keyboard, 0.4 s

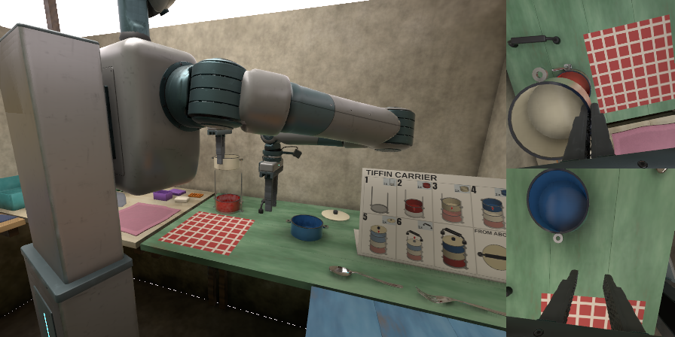R 69 309 782, 0 100 0, -37 0 -93, 42. L -139 190 994, 0 100 0, -38 0 -92, 3. Base. Camera 437, 0 22 98, 100 -2 0

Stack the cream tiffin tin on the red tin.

L> a1 f44 w1 e1 x3
